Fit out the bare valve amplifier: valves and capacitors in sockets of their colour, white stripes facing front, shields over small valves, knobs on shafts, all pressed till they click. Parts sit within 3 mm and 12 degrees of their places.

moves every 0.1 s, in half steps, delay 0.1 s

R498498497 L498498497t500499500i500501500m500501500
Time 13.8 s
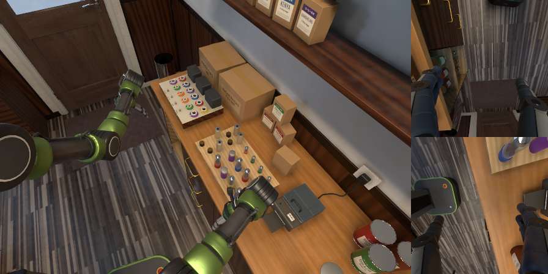C554 R520715310500600500595500531126t500425646i512574647m488574647e482638251 L399714436500600500405500469126t500575645i512426647m488426647e405657355

R503494498503502498500 L501498497t500491500i500509500m500509500
R514486501506504494500 L504500495t500488500i500512500m500512500
R528482500510506490500 L510500494502498499500t500489500i500511500m500511500
R538478499516508484500 L516502491503496498500t500489500i500511500m500511500
R539478492521508481500 L524504489505496497500t500489500i500511500m500511500
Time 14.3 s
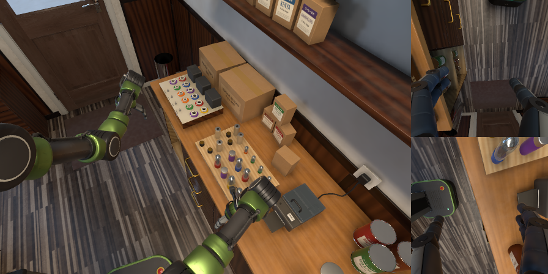C554 R524713311505600505596494528126t500425646i512574647m488574647e481641249 L400715436500600501405500468104t500561646i512440647m488440647e405657355

R532478484527506478500 L529506486506496499500t500489500i500511500m500511500
R525480470530504476500 L535508485506494499500t500489500i500511500m500511500
R515482457532500475500 L540508485508494498500t500489500i500511500m500511500
R503480441533498472500 L546508483510494497500t500489500i500511500m500511500
R492476420531496469500 L554508481513492495500t500489500i500511500m500511500
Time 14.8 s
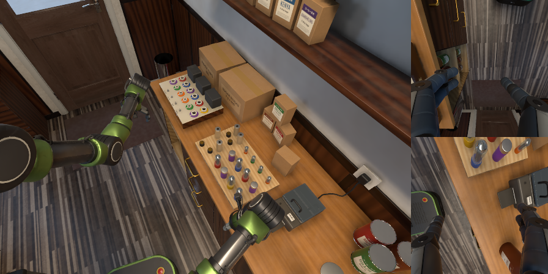C554 R530708304525593529593469521126t500425646i512574647m488574647e472657233 L410717433501600507407504464066t500542646i512459647m488459647e408660351

R482474398527494466500 L562508479518492495500t500491499i500507499m500507499
R474472379523494467500 L567506476521490493500t500497500i500503500m500503500
R468474369516496468500 L572504469525490491500t500491498i500507499m500507499
R464478367511498471500 L579500465526488490500t500501500i500501500m500501500
R464482367506500474500 L584496457529486486500t500501500
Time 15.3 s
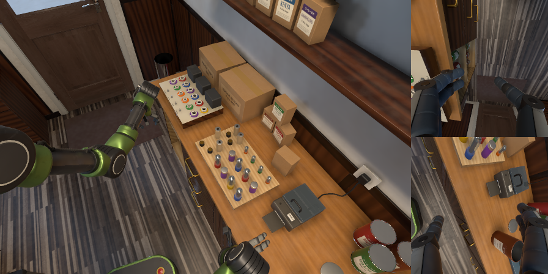C554 R525703278544579542582445518126t500425646i512574647m488574647e451673209 L425718428506597524411516458050t500534645i512467646m488467646e411665341

R462486368501504477500 L587492451530484483500
R462488368495506480500 L589488443530482481500
R459490369493506483500 L592484435529478479500
R459492369490508487500 L594480427527478475500
R456494369489510488500 L596478418524476473500
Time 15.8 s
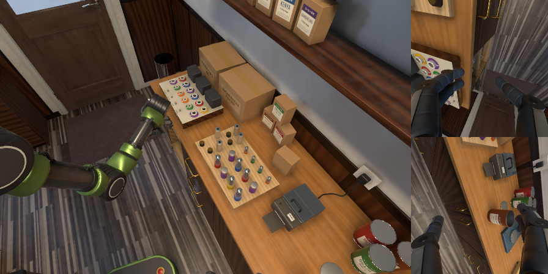C554 R518700252555574539575436517126t500425646i512574647m488574647e429676193 L444716417513589545420536452054t500536645i512465646m488465646e411671325

R453494371486512492500 L598476413520476470500
R452494373484514493500 L598474408517476470500
R452496378483514494500 L597474407513478470500
R452496382483516494500 L596474405508478470500
R455496395485516494500 L593474404501478469500
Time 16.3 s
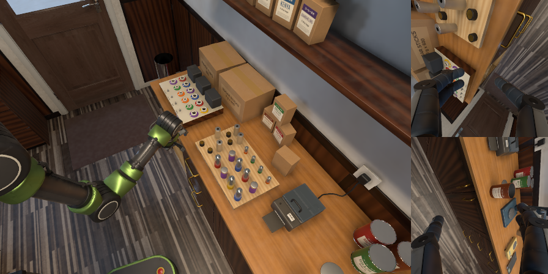C554 R508699225562574525572433517126t500425646i512574647m488574647e409672186 L466710398521578559440558445054t500536645i512465646m488465646e409674311

R459496411488514495500 L591476405497478470500
R468498431491512496500 L590480403493480472500
R477498451491508496500 L590482403491480475500
R486498471 L590484403487480477500
R491498484497504499500 L590486403484480479500
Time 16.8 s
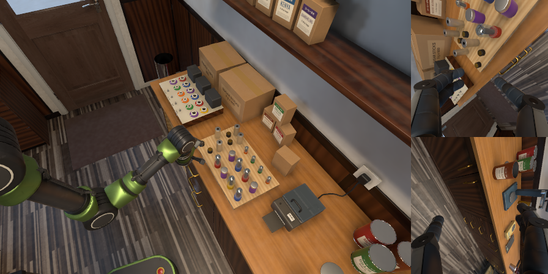C554 R502699210566573515572432516126t500425646i512574647m488574647e396668186 L488706375527576559464565433054t500536645i512465646m488465646e410675307

L588490403480478484500
L587494401477478488500
L586498399475478491500
L586502396472478495500
L585502395469478502500
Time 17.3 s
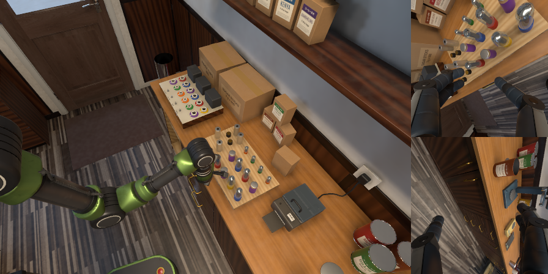C554 R501699209566573514572432516126t500425646i512574647m488574647e396668186 L505705355524583551480556419054t500536645i512465646m488465646e419673308

L583504394467478507500
L579504391467478511500
L573504390468480516500
L565500388470482519500
L556498388472484523500
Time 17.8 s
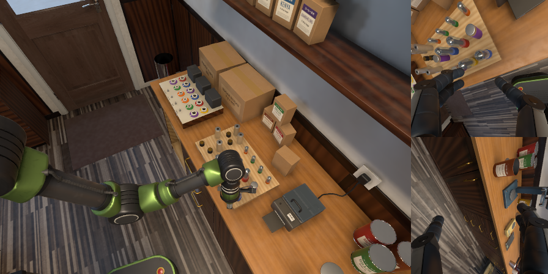C554 R501699210566574514572432516126t500425646i512574647m488574647e396668186 L522707331508594534490534407054t500536645i512465646m488465646e437667309

L547494391473486525500
L540492395477488524500
L533488399480488522500
L527486402483488519500
L524486408483486514500
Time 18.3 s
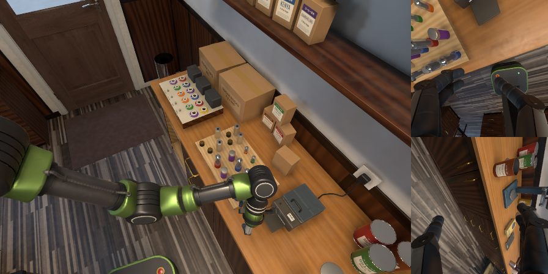C554 R501699209566574514572432516126t500425646i512574647m488574647e395668186 L531706308488598518496517402054t500536645i512465646m488465646e452658305

L525488415485484511500
L525488422488480507500
L526488428489478504500
L526490435489478501500
L525492442489478501500
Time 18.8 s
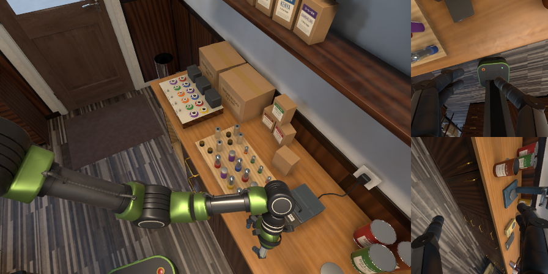C554 R501699209566573514572432515126t500425646i512574647m488574647e395668186 L536703291481598506509508401054t500536645i512465646m488465646e459653301

L520494450492480502500
L518492455492482502500
L515492462494484501500
L514492467493484499500
L511492471493486499500
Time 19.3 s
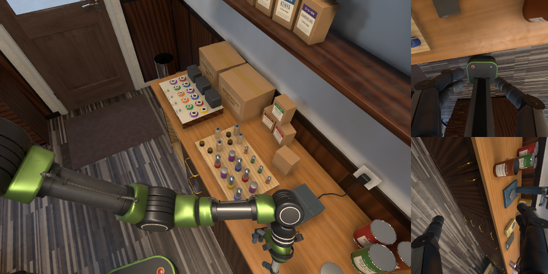C554 R501699209566573514572432515126t500425646i512574647m488574647e395668186 L541702281479598498523503403054t500536645i512465646m488465646e462650299

L510494476495488498500
L507494480497490499500
L506496483497492499500
L504496486497494499500
L501496490497496499500
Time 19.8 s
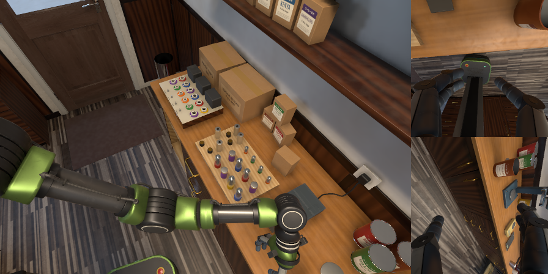C554 R501699209566573514572432515126t500425646i512574647m488574647e395668186 L543701276479598494530500405054t500536645i512465646m488465646e463650298

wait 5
L496498500
hold
hold
hold
L497498502
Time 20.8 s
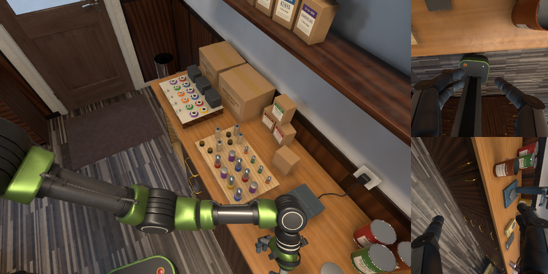C554 R501699209566573514572432515126t500425646i512574647m488574647e395668186 L543701275479598493531500405054t500536645i512465646m488465646e463650298

B504505502
B510513504
R498498505 B516523507
B521531509
B527538512
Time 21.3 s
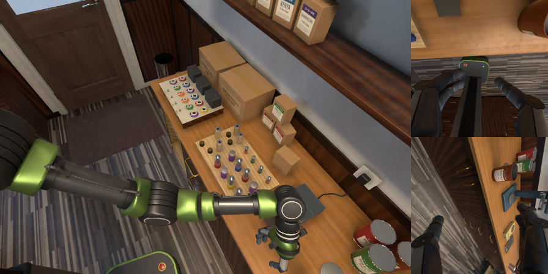C554 R505699221566573516571432517126t500425646i512574647m488574647e400668196 L545701288480598493533500406054t500536645i512465646m488465646e465650310

L499500507 B531544514
B534549515
B536552516
B538553517
B538554517
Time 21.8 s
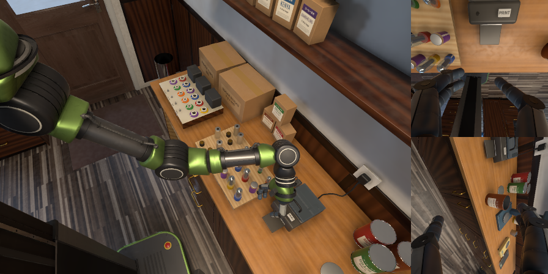C554 R515699260565574520570432521126t500425646i512574647m488574647e412668228 L552701329480598491538500408054t500536645i512465646m488465646e470650345

B537553517
B535551516
B533547515
B529541513
B525534511
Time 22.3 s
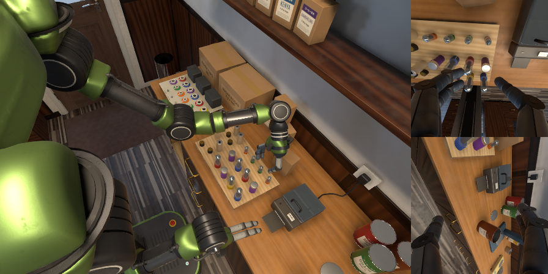C554 R523698299564574523569432525126t500425646i512574647m488574647e421668260 L555701370481598490544499410054t500536645i512465646m488465646e472650380

B519527508
B513519506
B507510503
hold
hold
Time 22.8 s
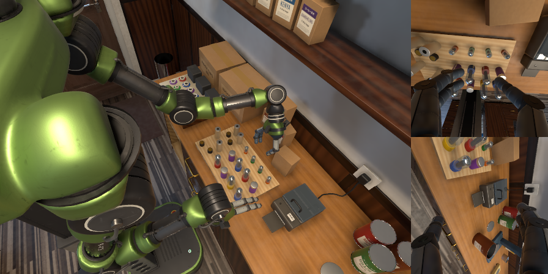C554 R525698312563574524569432527126t500425646i512574647m488574647e423668271 L556701383481598489545499411054t500536645i512465646m488465646e473650392

hold
hold
hold
hold
hold
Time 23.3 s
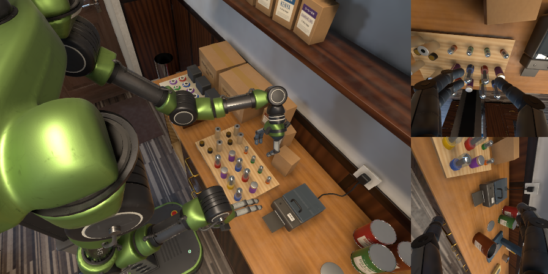C554 R525699311563574524569432526126t500425646i512574647m488574647e424668271 L556701383481598490545500411054t500536645i512465646m488465646e473650392

hold
hold
hold
hold
hold
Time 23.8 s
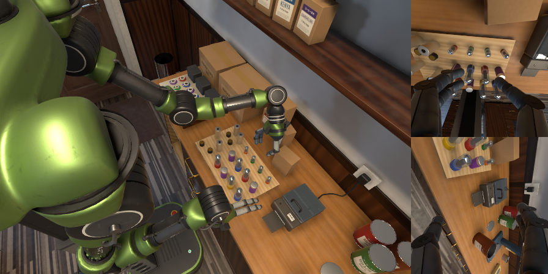C554 R525699311563573525569432526126t500425646i512574647m488574647e424668271 L556701382481598490545500411054t500536645i512465646m488465646e473650392

E498500
E481504
E452510
E420517
E401520
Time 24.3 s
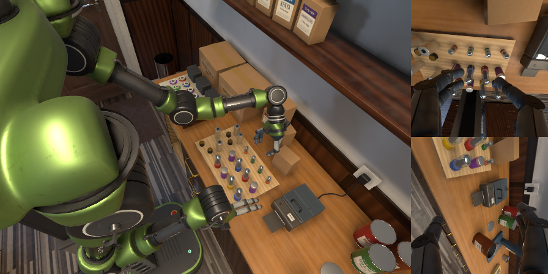C554 R525699311563573525569432526126t500425646i512574647m488574647e424668271 L556701383481598490545500411054t500536645i512465646m488465646e473650392

E402520
E424515
hold
hold
hold
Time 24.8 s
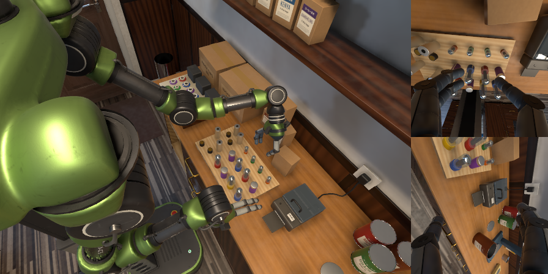C554 R525699311563574525569432526126t500425646i512574647m488574647e424668271 L556701383481598490545500411054t500536645i512465646m488465646e473650392

hold
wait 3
L493488499500502500500t500498500i500501500m500501500
L486480499501504498500t500493499i500505500m500505500
L472484496504510495500t500497500i500503500m500503500
L460496496506516492500t500501500i500501500m500501500
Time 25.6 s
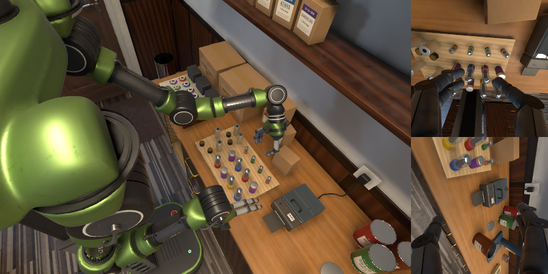C554 R525699311563574525569432526126t500425646i512574647m488574647e424668271 L555699383481598491544500410048t500532645i512467646m488467646e471652392

L448510495509526489500i500499500m500499500
L441518494510532487500
L439524493511536486500
L439528493510538485500
L441530494508538483500
